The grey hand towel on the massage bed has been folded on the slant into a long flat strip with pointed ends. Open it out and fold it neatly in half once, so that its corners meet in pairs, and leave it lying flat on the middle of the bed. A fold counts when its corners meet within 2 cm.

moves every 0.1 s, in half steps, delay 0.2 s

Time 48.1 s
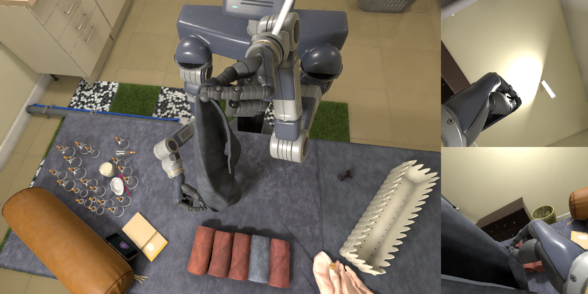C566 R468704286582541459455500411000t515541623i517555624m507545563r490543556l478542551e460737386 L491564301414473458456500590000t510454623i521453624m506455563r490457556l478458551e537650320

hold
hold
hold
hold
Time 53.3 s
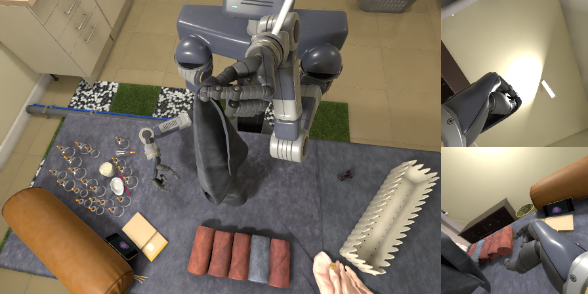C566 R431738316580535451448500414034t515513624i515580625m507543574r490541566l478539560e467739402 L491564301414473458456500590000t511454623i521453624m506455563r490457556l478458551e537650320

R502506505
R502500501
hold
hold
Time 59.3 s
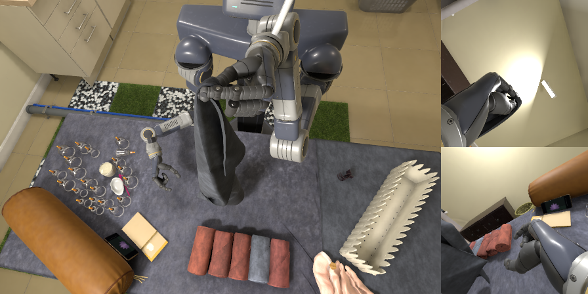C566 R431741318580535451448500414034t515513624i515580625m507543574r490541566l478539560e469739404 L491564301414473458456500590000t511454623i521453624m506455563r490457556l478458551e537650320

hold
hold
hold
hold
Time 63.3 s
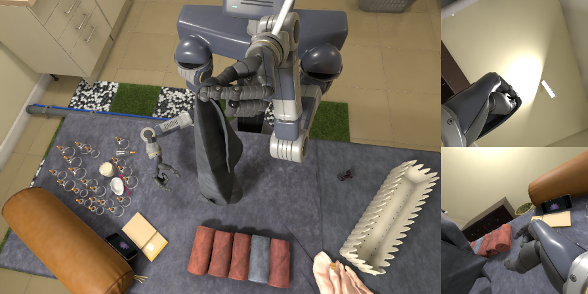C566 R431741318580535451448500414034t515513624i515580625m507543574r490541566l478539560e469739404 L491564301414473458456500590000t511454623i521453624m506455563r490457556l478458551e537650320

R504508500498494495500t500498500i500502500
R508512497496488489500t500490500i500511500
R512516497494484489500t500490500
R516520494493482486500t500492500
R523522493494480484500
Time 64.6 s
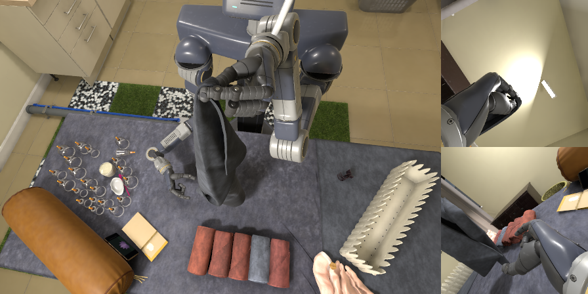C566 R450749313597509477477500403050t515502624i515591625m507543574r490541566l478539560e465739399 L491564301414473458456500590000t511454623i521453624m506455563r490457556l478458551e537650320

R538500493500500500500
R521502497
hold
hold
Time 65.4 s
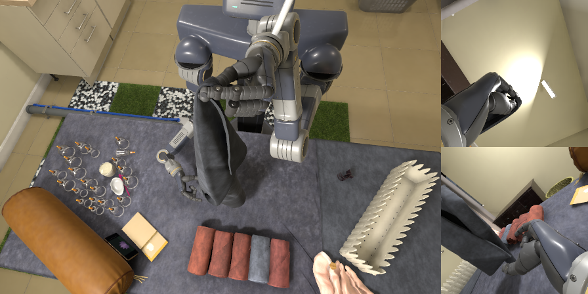C566 R461749311597508477477500403050t515502624i515591625m507543574r490541566l478539560e468739405 L491564301414473458456500590000t511454623i521453624m506455563r490457556l478458551e537650320

hold
hold
hold
hold
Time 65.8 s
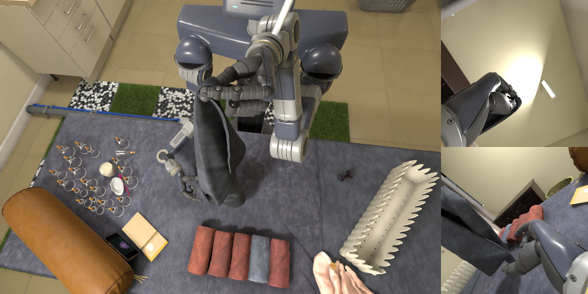C566 R461749311597508477477500403050t515502624i515591625m507543574r490541566l478539560e468739405 L491564301414473458456500590000t511454623i521453624m506455563r490457556l478458551e537650320

hold
hold
hold
hold
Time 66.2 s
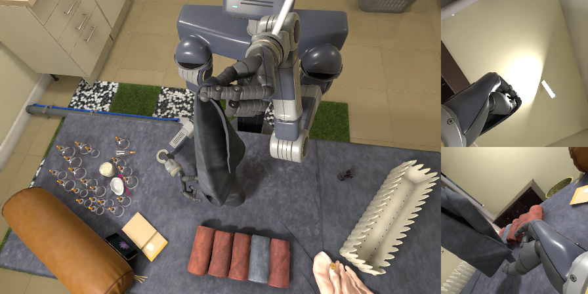C566 R461749311597508477477500403050t515502624i515591625m507543574r490541566l478539560e468739405 L491564301414473458456500590000t511454623i521453624m506455563r490457556l478458551e537650320

hold
hold
hold
hold
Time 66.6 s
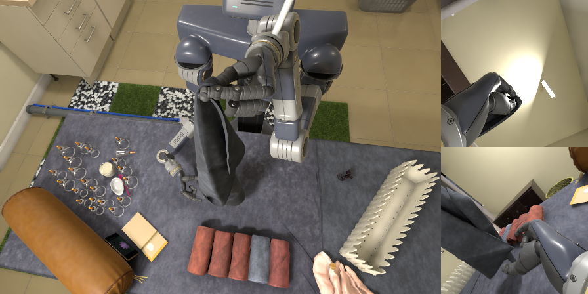C566 R461749311597508477477500403050t515502624i515591625m507543574r490541566l478539560e468739405 L491564301414473458456500590000t511454623i521453624m506455563r490457556l478458551e537650320

hold
hold
hold
hold
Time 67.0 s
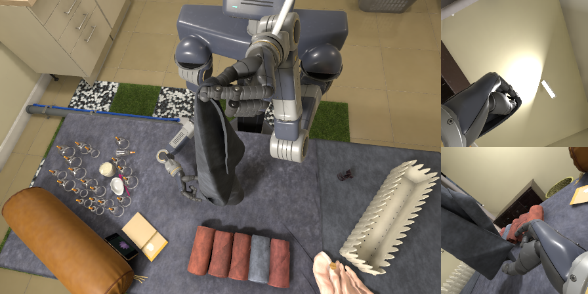C566 R461749311597508477477500403050t515502624i515591625m507543574r490541566l478539560e468739405 L491564301414473458456500590000t511454623i521453624m506455563r490457556l478458551e537650320

hold
hold
hold
R512500499t500502500i500499500
R521500497t500507500i500494500m500500499r500500499l500500499
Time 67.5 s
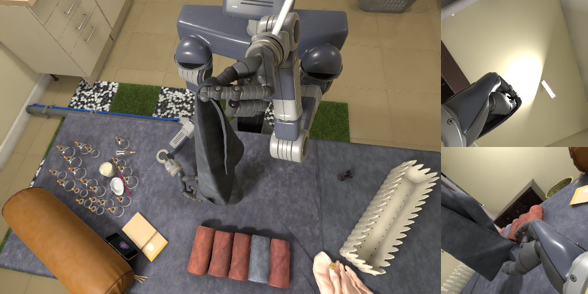C566 R461749311597508477477500403050t515502624i515591625m507543574r490541566l478539560e468739405 L491564301414473458456500590000t511454623i521453624m506455563r490457556l478458551e537650320

R526500496t500506500i500495500m499500500r500499500l501500500
R526498496t500505500i500492500
R526498496t500505500i500495500m500500501r500500501
R523500497i500495500
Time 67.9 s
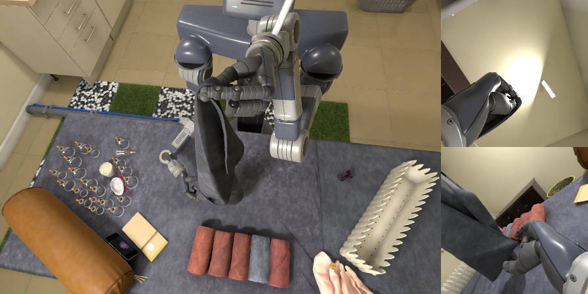C566 R466749310597509477477500403042t515508624i515586625m506543574r490540566l479539559e469739407 L491564301414473458456500590000t511454623i521453624m506455563r490457556l478458551e537650320

R512500497t500504500i500497500
Rt500501500
R502502501t501506500i501493500m500500498r500500498l500500499
Rt500504500i500495500m499500500r499500500l500499500
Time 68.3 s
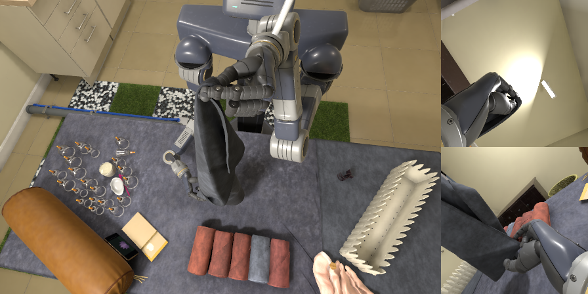C566 R469749309597508477477500403035t515512624i515580625m506543574r490540566l479539560e470739409 L491564301414473458456500590000t511454623i521453624m506455563r490457556l478458551e537650320

Rt500504500i500495500
Rt500504500i500495500m500500501r500500501
Rt500504500i500495500
Rt500504500i500495500
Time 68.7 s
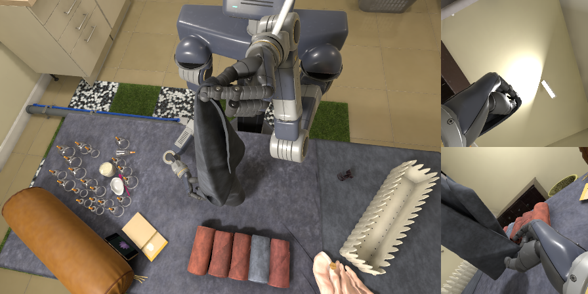C566 R469749309597508477477500403027t515517624i515575626m506543574r490540566l479539560e470739409 L491564301414473458456500590000t511454623i521453624m506455563r490457556l478458551e537650320

Rt500504500i500495500l500501500
Rt500504500i500495500
Rt500504500i500494500
Rt500504500i500494500
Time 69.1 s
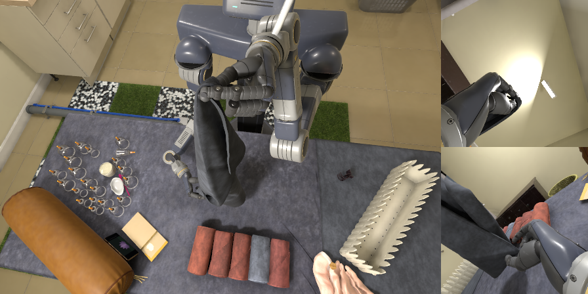C566 R469749309597508477477500403020t515521624i516568626m506543574r490540566l479539560e470739409 L491564301414473458456500590000t511454623i521453624m506455563r490457556l478458551e537650320

Rt500504500i500494500
Rt500504500i500494500
Rt499505500i500494500
Rt500505500i501494500
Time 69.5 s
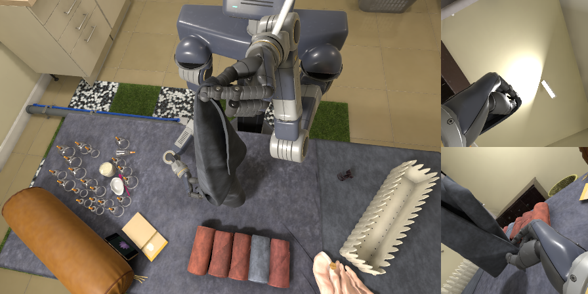C566 R469749309597508477477500403011t515526624i516561626m506543574r490540566l479539560e470739409 L491564301414473458456500590000t511454623i521453624m506455563r490457556l478458551e537650320

Rt500505500i501494500
Rt500505500i501494499
Rt500505500i501494499
Rt500505500i501494499
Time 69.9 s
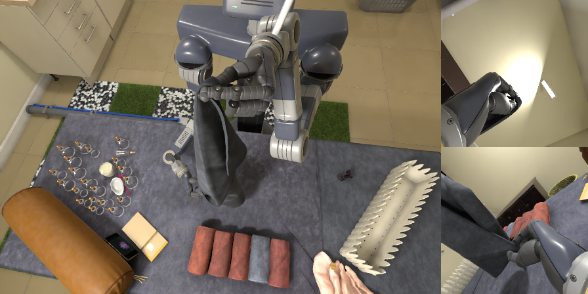C566 R469749309597508477477500403001t515532624i517553626m506543574r490540566l479539560e470739409 L491564301414473458456500590000t511454623i521453624m506455563r490457556l478458551e537650320

Rt500505500
Rt500506500i500496499
Rt500506499i500498499
Rt501508498i501493498m500500499r500500499l500500499
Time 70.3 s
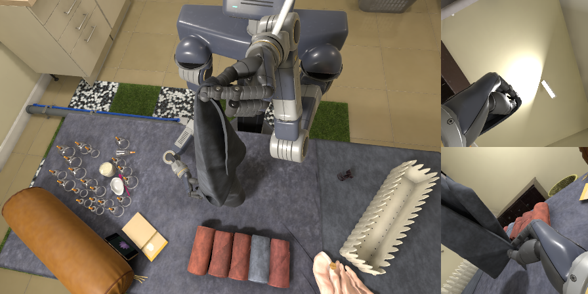C566 R469749309597508477477500403000t515535625i517550625m506543574r490540566l479539560e470739409 L491564301414473458456500590000t511454623i521453624m506455563r490457556l478458551e537650320

Rt501511496i502487495m500500497r500500497l500500497
Rt502515494i503483493
Rm500500497r500500497l501500497
Rm500500497r500500497l501501498
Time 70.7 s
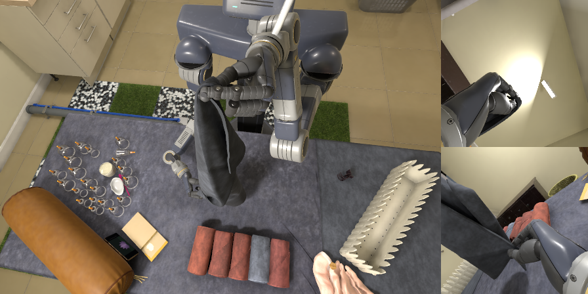C566 R469749309597508477477500403000t515536625i517551625m506543572r490540564l479539558e470739409 L491564301414473458456500590000t511454623i521453624m506455563r490457556l478458551e537650320

Rt501515495m500500497r500500497l501501498
Rm500500497r500500497l500500498
Rm500500497r500500497l500500498
Rm500500497l500500498
Rm500500497r500501497l500501498
Rm500500497l500501498
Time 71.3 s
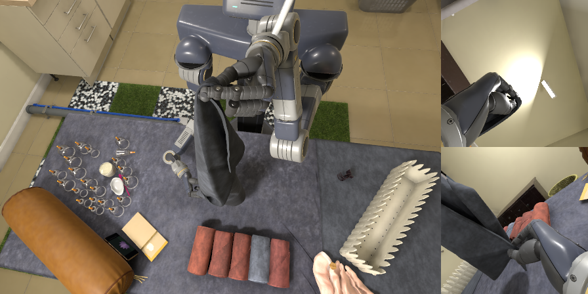C566 R469749309597508477477500403000t515536625i517550625m506544567r490540559l479540554e470739409 L491564301414473458456500590000t511454623i521453624m506455563r490457556l478458551e537650320

Rm500501498
Rm500501498r499501499l500501499
Rm500501499
Rr499502499
hold
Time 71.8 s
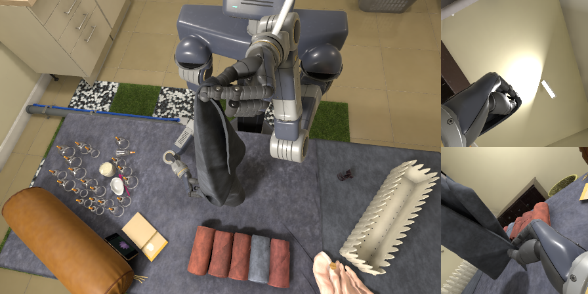C566 R469749309597508477477500403000t515536625i517550625m506545563r490541556l478542551e470739409 L491564301414473458456500590000t511454623i521453624m506455563r490457556l478458551e537650320

hold
hold
hold
hold
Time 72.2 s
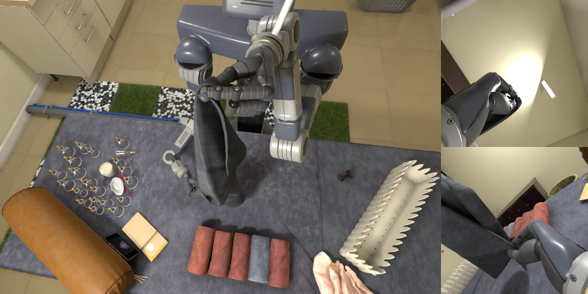C566 R469749309597508477477500403000t515536625i517550625m506545563r490543556l478542551e470739409 L491564301414473458456500590000t511454623i521453624m506455563r490457556l478458551e537650320

hold
R497500501 L505504503
R481498502501500503500 L525510498
R463496505502502505500 L547518493501502498500
R445492505502504505500 L571530489500502496500
R431488506502506505500 L586540485501502494500e548528478
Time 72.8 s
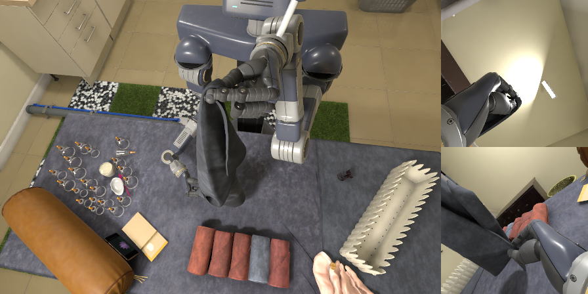C566 R466749309597510477477500403000t515536625i517550625m506545563r490543556l478542551e469739408 L494565300414473458456500590000t511454623i521453624m506455563r490457556l478458551e538651319

R427484506503506508500 L592546483503502495500e554530479
R427482506503506508500 L593550484503502495500
R427478506503506508500 L592554483502502492500
R429476505503506508500 L587556483502502492500
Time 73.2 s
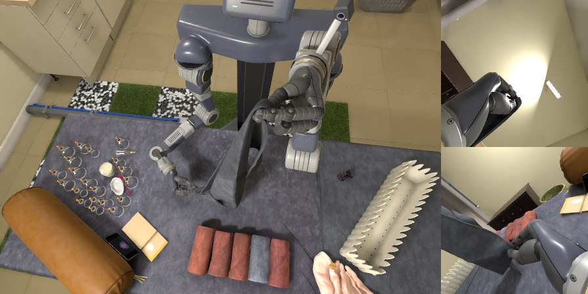C566 R451746310595515473473501404000t515536625i517550625m506545563r490543556l478542551e467739402 L512574296412477459458500591000t511454623i521453624m506455563r490457556l478458551e548659314

R432474504503506508500 L584560484503504493500
R435472503503506508500 L584562484503504493500e553546496
R438466505504506511500 L582566485504502491500
R441462504504506511500 L580570484504502491500
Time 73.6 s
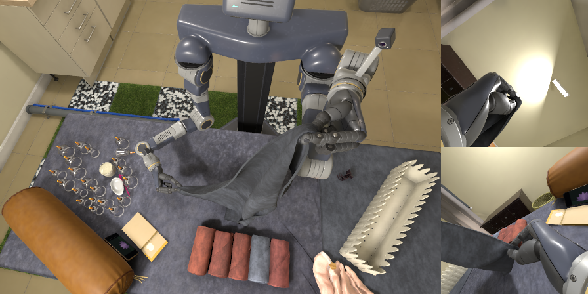C566 R434739311592522469467502405000t515536625i517550625m506545563r490543556l478542551e459738393 L533589292409483461460501592000t511454623i521453624m506455563r490457556l478458551e561672312

R444458503503506508500 L575574486504504491500
R444456503501506507500 L570576486502504490500
R446452504503506508500 L568578485502504490500
R450448503503504508500 L566580486504504491500
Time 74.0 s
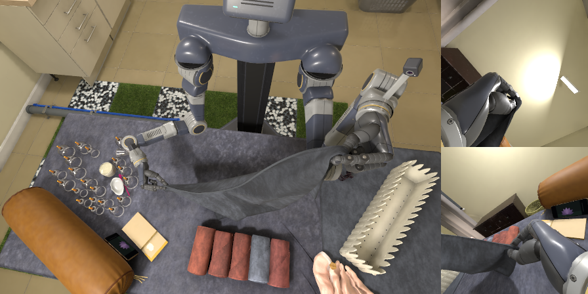C566 R422732311589528465463502407000t515536625i517550625m506545563r490543556l478542551e453736388 L548603289408490463462501593000t511454623i521453624m506455563r490457556l478458551e568682313

R455444501503504508500 L563584487505504489500e548560529
R458442500503506508500 L559586487503504488500e555566539
R462442500503506508500 L557588487503504488500e542560539
R467440500503506508500 L554590488506506487500e523550535
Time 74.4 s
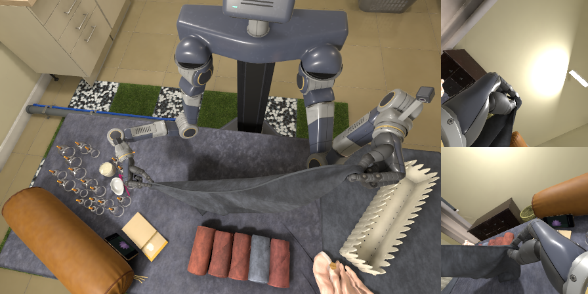C566 R411720311586534463460502408000t515536625i517550625m506545563r490543556l478542551e445733382 L562621285406498465465502594000t511454623i521453624m506455563r490457556l478458551e576696319

R470438499503506508500 L547592489506506487500
R475436497503506508500 L543594489504506486500
R477436498503506508500 L542596491505506485500e522544543
R478434499501506507500 L540596490506506483500e529540546
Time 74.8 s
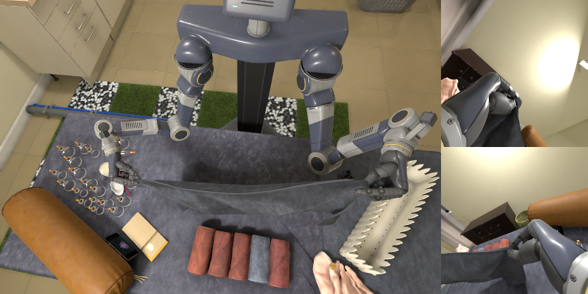C566 R403705310581541459455501411000t515536625i517550625m506545563r490543556l478542551e434726376 L574644282405509470470502595000t511454623i521453624m506455563r490457556l478458551e583712331

R481432498501506507500 L535598490506506483500e520534542
R484432497504506506500e454464490 L532596493506506483500
R486436496504506506500e453466501 L526588492507506485500
R490444498502504505500e461468498 L520576494506504487500
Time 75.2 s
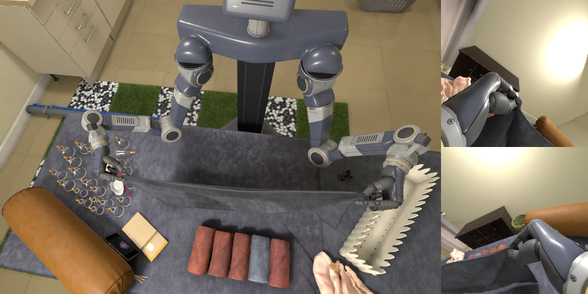C566 R399692309578546457451500413000t515536625i517550625m506545563r490543556l478542551e428721372 L581663280406520474474501597000t510454623i521453624m506455563r490457556l478458551e586719339

R496458500500502504500e471474496 L514560498503504488500
R497472501499502502500e479482497 L510544498502502492500
R499484502e487488499 L505522498502500496500
hold
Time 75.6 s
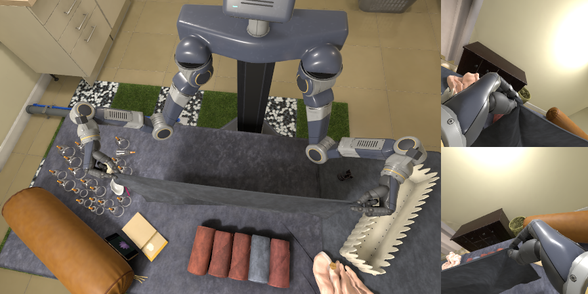C566 R397681309575550456449500414000t515536625i517550625m506545563r490543556l478542551e420715372 L585678279407530478478500597000t510454623i521453624m506455563r490457556l478458551e586724345

L501500503
hold
hold
hold
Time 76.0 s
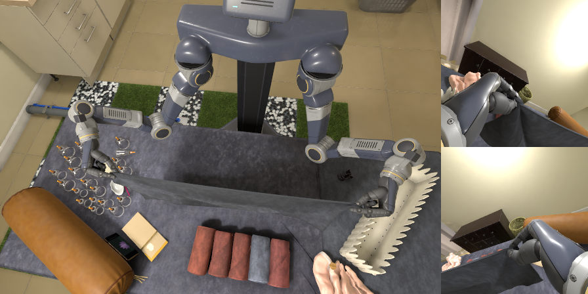C566 R397680308574549455448500414000t515536625i517550625m506545563r490543556l478542551e419714373 L585680279407531478477500597000t510454623i521453624m506455563r490457556l478458551e586725346

hold
hold
hold
R499502502502500501500
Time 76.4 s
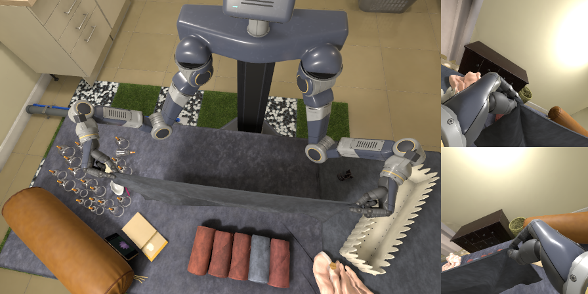C566 R397680308574549455449500414000t515536625i517550625m506545563r490543556l478542551e419714373 L585680279407531478477500597000t510454623i521453624m506455563r490457556l478458551e586725346

hold
R501500503
hold
hold
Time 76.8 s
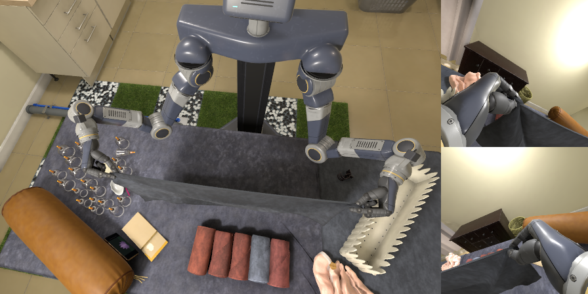C566 R397680308574550456448500414000t515536625i517550625m506545563r490543556l478542551e419714372 L585680279407531478477500597000t510454623i521453624m506455563r490457556l478458551e586725346

hold
hold
hold
hold
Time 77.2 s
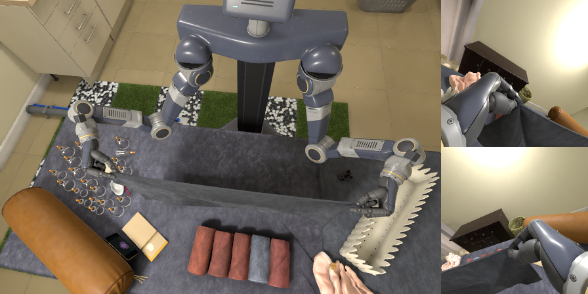C566 R397680308574550456449500414000t515536625i517550625m506545563r490543556l478542551e419714372 L585680279407531478477500597000t510454623i521453624m506455563r490457556l478458551e586725346

hold
hold
hold
hold
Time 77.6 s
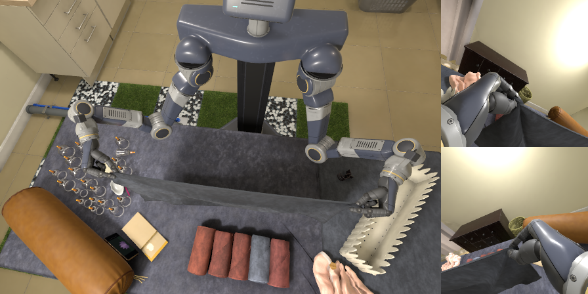C566 R397680308574550456449500414000t515536625i517550625m506545563r490543556l478542551e419714372 L585680279407531478477500597000t510454623i521453624m506455563r490457556l478458551e586725346

hold
hold
hold
hold
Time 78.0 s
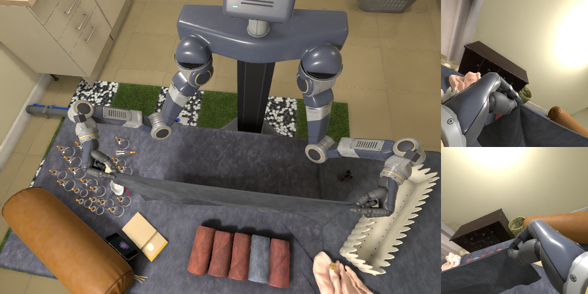C566 R397680308574550456449500414000t515536625i517550625m506545563r490543556l478542551e419714372 L585680279407531478477500597000t510454623i521453624m506455563r490457556l478458551e586725346

hold
hold
hold
hold
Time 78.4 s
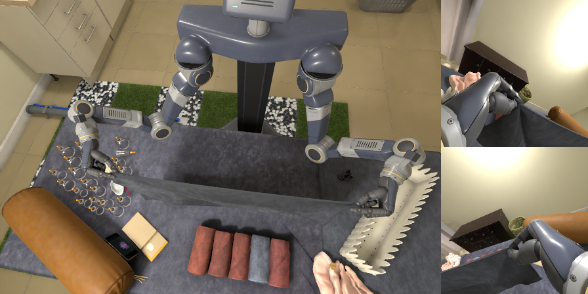C566 R397680308574550456449500414000t515536625i517550625m506545563r490543556l478542551e419714372 L585680279407531478477500597000t510454623i521453624m506455563r490457556l478458551e586725346

hold
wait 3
R501504503 L501504503
R502522510502500505500 L502522510500500496500
R505542518504500511500 L502544519502500492500
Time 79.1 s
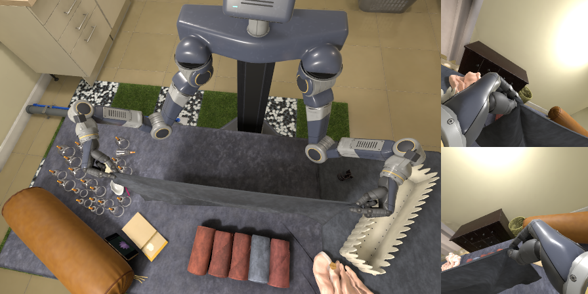C566 R397680308574550456449500414000t515536625i517550625m506545563r490543556l478542551e419714372 L585680279407531478477500597000t510454623i521453624m506455563r490457556l478458551e586725346

R507556528506500511500 L504558528502500490500
R507562536508500512500 L506562536502500490500
R507562547508500512500e517532545 L507562547502500490500
R511558558507502510500e518532552 L510558560502500490500
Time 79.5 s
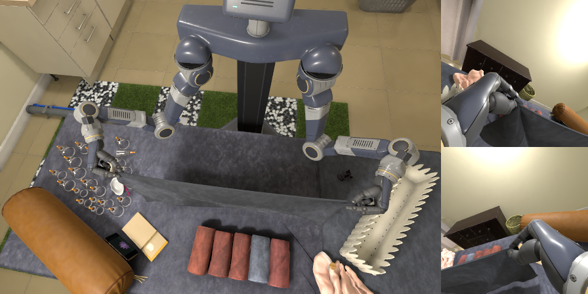C566 R397688312571556457448500414000t515536625i517550625m506545563r490543556l478542551e422719376 L586688282409535478477500597000t510454623i521453624m506455563r490457556l478458551e584728351

R512550569506504507500e522532557 L511550571502498492500
R513542577504506506500e524528557 L513544577502494492500
R513538581504506506500e527526561 L515540582503494493500
R514538584504506506500e530524560 L514538584503494495500
